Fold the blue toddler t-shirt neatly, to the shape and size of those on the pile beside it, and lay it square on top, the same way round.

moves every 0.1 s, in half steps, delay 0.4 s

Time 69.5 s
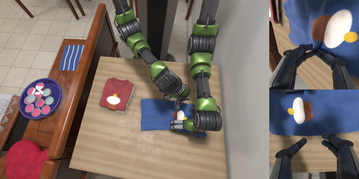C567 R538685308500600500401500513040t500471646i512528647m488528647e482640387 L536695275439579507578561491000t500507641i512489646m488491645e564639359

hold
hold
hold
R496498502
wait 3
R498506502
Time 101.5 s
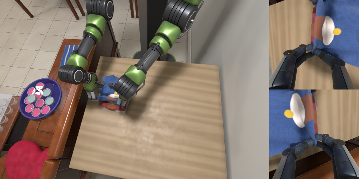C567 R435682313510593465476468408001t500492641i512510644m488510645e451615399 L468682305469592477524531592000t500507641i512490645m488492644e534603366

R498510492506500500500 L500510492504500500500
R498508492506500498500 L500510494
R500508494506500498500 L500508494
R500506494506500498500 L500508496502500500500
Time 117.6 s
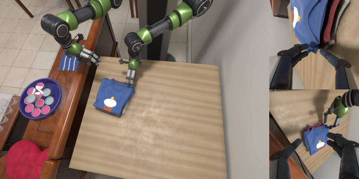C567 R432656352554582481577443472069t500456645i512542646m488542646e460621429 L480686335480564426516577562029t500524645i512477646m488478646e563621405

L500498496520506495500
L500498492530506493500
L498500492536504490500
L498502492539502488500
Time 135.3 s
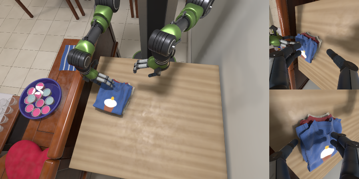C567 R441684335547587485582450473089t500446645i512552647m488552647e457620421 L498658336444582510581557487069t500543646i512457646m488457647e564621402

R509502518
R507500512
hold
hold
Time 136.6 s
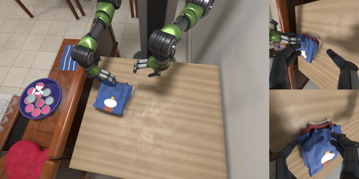C567 R445684340547587485582450473089t500446645i512552647m488552647e459621426 L498658336444582510581557487069t500543646i512457646m488457647e564621402

R520490495
R520492497
R518496497
R514498499
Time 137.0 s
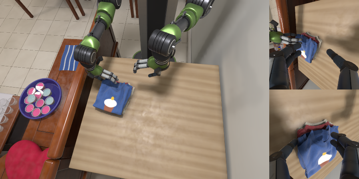C567 R449683339547587485582450473089t500446645i512552647m488552647e459621426 L498658336444582510581557487069t500543646i512457646m488457647e564621402

R510498500
R504498502
R496496502
R486496505
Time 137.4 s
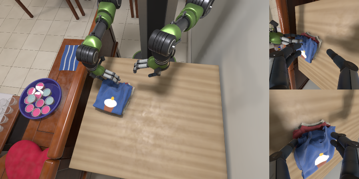C567 R451682338547587485582450473089t500446645i512552647m488552647e459621426 L498658336444582510581557487069t500543646i512457646m488457647e564621402

R478494505
R470496505
R464498502
R460502496
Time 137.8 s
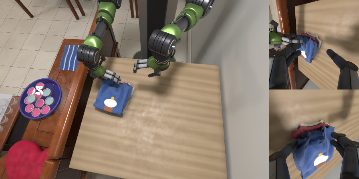C567 R451682338547587485582450473089t500446645i512552647m488552647e459621426 L498658336444582510581557487069t500543646i512457646m488457647e564621402

R461506484
R463508472
R466510458
R469510447
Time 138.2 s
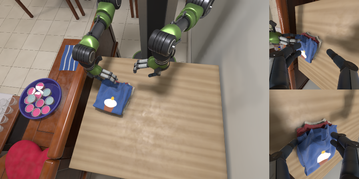C567 R445682338548587485582450473089t500446645i512552647m488552647e459621425 L498658336444582510581557487069t500543646i512457646m488457647e564621402

R475508441
R481508443
R489504448
R496502458
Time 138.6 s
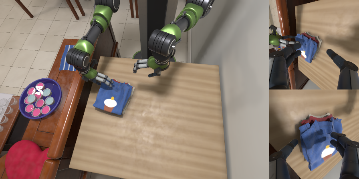C567 R440684332548587485582450473089t500446645i512552647m488552647e456620417 L498658336444582510581557487069t500543646i512457646m488457647e564621402

R501500474
hold
hold
hold
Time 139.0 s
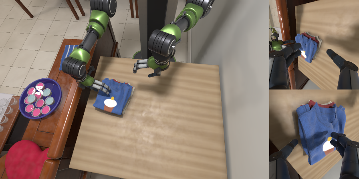C567 R437685322548587485582450473089t500446645i512552647m488552647e453618408 L498658336444582510581557487069t500543646i512457646m488457647e564621402

R500498502t500501500i500499500m500499500 L500504500498502500500m500501500
R498500502500500498500i500499500 L496508496i500501500
R496500502t500505500i500496500m500496500 L494512494500504500500t500496499i500503500m500503499
R496500502t500503500i500497500m500497500 L492514492500504502500t500499500i500502500m500502500
R496498502498500498500t500507500i500494500m500494500 L490514491t500495500i500504500m500504500
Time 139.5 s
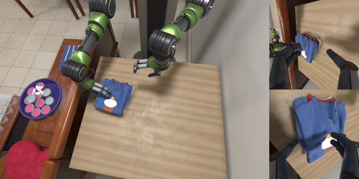C567 R437685322547587485582450473089t500446645i512552647m488552647e453618407 L498658336444582510581557487069t500543646i512457646m488457647e564621402

R496500504498500496500t500502500i500498500m500498500 L487516489500504502500t500499500i500501500m500501500
Rt500506500i500496500m500496500 L487518487
R496500504500500496500t500501500i500499500m500499500 L485520485500504502500i500501500m500501500
R496500504t500504500i500497500m500497500 L481520481
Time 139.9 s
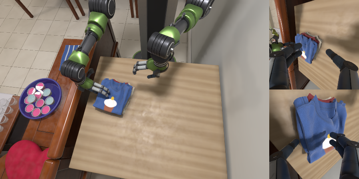C567 R436685322548586485582449473081t500451645i512549647m488549647e452617407 L497660335443582511580558485064t500541646i512460647m488460647e563620401

R494500504498500496500t500501500i500499500m500499500 L479522481500504502500t500499500
Rt500504500i500497500m500497500 L479522481t500495500i500503500m500503500
R496500506498500496500t500502500i500497500m500497500 L477524481500506502500t500498500i500502500m500502500
R496500504498500496500t500505500i500496500m500496500 L477524479t500495500i500504500m500505500
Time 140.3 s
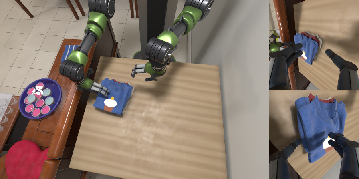C567 R436685322550585484581447473073t500455645i512545647m488545647e452617407 L494664332443581512579559484062t500540646i512461647m488461647e561620398

R494500504t500511499i500491500m500491500 L475526479500506502500t500499500i500501500m500501500
R494502504498500496500t500502500i500498500m500498500 L475526479i500501500m500501500
R494502504500500496500t500508499i500493499m500493499 L475528481500504502500t500499500m500501500
R496502506500500496500t500497500i500499500m500499500 L475528481498504502500t500499500i500501500
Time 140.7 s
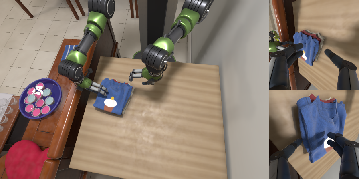C567 R435686323552584483580445474068t500458645i512543647m488543647e451617407 L490668329443581514579559482056t500537646i512463647m488464647e558619394

R496500506500500496500t500500501 L477530483500504502500
R496500506498500496500t500498501i500500501m500500501 L479530485500504502500t500496500i500503500m500503500
R496500504498500496500 L481530487500504500500t500499500m500502500
R496500504498500496500t500505499i500496500m500496500 L483530489500504500500t500495499i500504499m500504499
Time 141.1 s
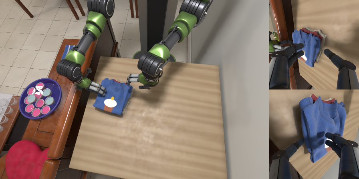C567 R434686323554582483578443474054t500465645i512536646m488536646e451617407 L486672325442580516577560480053t500535646i512464647m488465647e555618390

R496500504t500503500 L483528489498504500500t500499500i500501500m500501500
R496500504498500496500t500506499i500495499m500496499 L486528493500504502500i500501500m500501500
Rt500511498i500491499m500491499 L488528495498504502500
R498500504t500502500i500498500m500498500 L492528496500504502500i500501500m500501500
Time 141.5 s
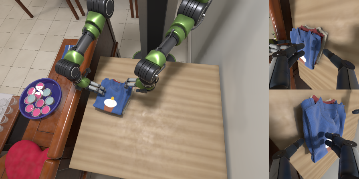C567 R433686324556581482577441475055t500464646i512536647m488536647e450617407 L482678322442580518577560478048t500533645i512467646m488467647e552617386

R498500502500500498500t500505499i500495499m500495499 L494526498i500500501m500500501
R498502504500500498500t500495501i500501500m500501500 L494524498500502502500t500496499i500502500m500503500
Rt500496501 L494522500500502500500t500499500m500501500
R504500502500500498500i500502501m500502501 L492514504
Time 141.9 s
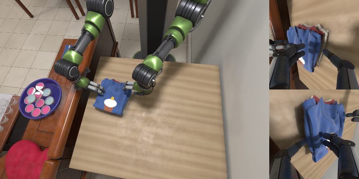C567 R432687324557580481576440475039t500473644i512529646m488529646e450617408 L480683321442579519576561476047t500532646i512468646m488468646e550616384

R512498497 L488506507500502500500
R518496495 L484498507
R520494495 L482494507
R520492495 L484492507
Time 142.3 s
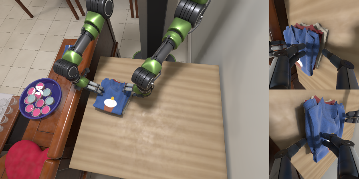C567 R432687324558579482575439475044t500469646i512530646m488530646e450617407 L478687321442579520575561476044t500531645i512469646m488470647e549615382

R518490497 L484492507
R518490497 L484492507
R518492497 L484492507
R520492495 L484492509
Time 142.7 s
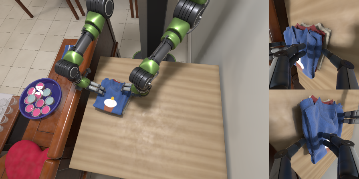C567 R435686323558579482575439475045t500468646i512530647m488531647e450617407 L476686322442579520575561475044t500531646i512469646m488470647e547614382

R520494495 L484494509
R518494495 L484494509
R518496497t500502500 L484496507
R516498497t500504500 L486498507
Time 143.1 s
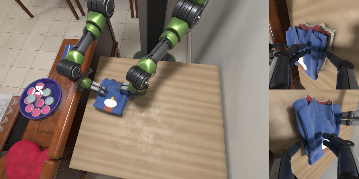C567 R437685322558579482575439475045t500468646i512530647m488531647e451618408 L473685323442579520575561475044t500531646i512469646m488470647e546614381

R514500497t500506499 L488498505t500495499
R512500499t500508499 Lt500493499
Rt500510499 Lt500491499
Rt500510499 L494500502t500491499
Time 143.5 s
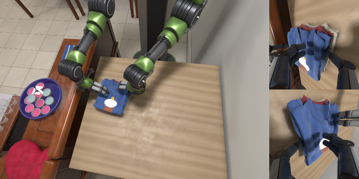C567 R439684322558580482576440475051t500463646i512530647m488531647e452618408 L471684323443580520576561475050t500537646i512469646m488470647e545614381

Rt500510499 Lt500490499
Rt500503500 Lt500496500
Rt500498500
Rt500496501 L502498502t500503501
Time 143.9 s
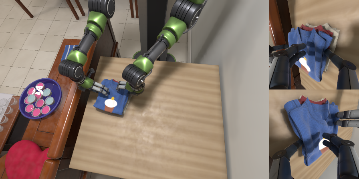C567 R440684321558579482575439475045t500469645i512530647m488531647e452618408 L470684324443579520575561475045t500532645i512469646m488470647e545614381

Rt500497500 Lt500504500
Rt500498500
Lt500502500
hold
L502498502
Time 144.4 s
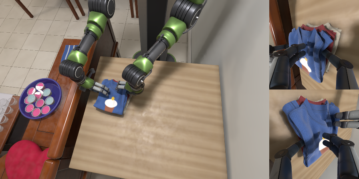C567 R441684321558579482575439475044t500469645i512530647m488531647e452618408 L470684324442579520575561475043t500530645i512469646m488470647e545614381

R498498502 L506498500
R492498504 L512498499
R486496507 L518496497
R482496507 L522496495
R478494509 L526496493
R476494509 L526496493
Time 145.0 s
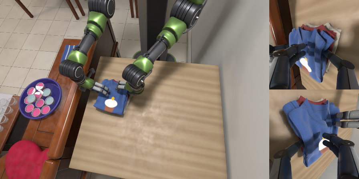C567 R440684322559579482575439475045t500468645i512530647m488531647e452618408 L470684324442579520575561475045t500532645i512469646m488470647e545614381

R477492511 L528494493
R476492509 L528492493
R478488509 L526488493
R480486509i500501500 L522486495t500501500i500499500
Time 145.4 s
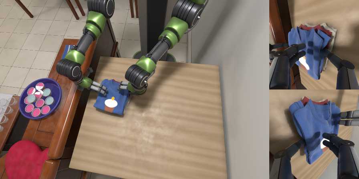C567 R437684323559579481575439475045t500468645i512530647m488531647e451618408 L474684322442579520575561475045t500532645i512469646m488470647e547614382

R486484507 L518484497
R492482506t500498500i500502500m500501500 L514486499500498500500m500498500
R496482504i500501500 L512484499t500501500i500499500
R498480504t500497500i500502500m500503500 L510484502t500502500i500498500m500497500
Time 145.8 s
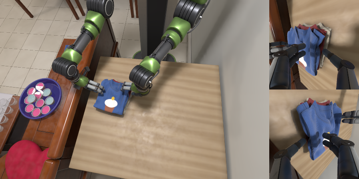C567 R432682324559579481575439475045t500468645i512531647m488531647e450617408 L478682321442579520575562475045t500532645i512469646m488470647e549615382

R498480506t500498500 L510482502500498500500m500498500
R500478508t500497500i500503500m500503500 L510482503t500503500i500497500m500497500
R500476508 L512480503500496500500i500497500
R500476510t500496500i500504500m500504500 L512480505t500504500i500496500m500496500
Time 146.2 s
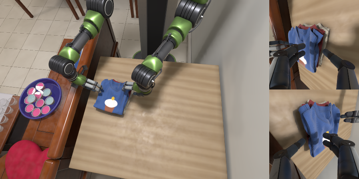C567 R431680325558579481575439475048t500467645i512532647m488532647e450618408 L480680321442579520575561476048t500533645i512468646m488468647e550616383

R501476512500502500500 L514480507500496500500
R501474514t500497500i500504500m500504500 L514478507t500504500i500496500m500496500
R501474518t500497500i500504500m500504500 L516476507500496500500t500504500i500496500m500497500
R501472518t500496500i500504500m500504500 L516476509t500504500i500496500m500496500
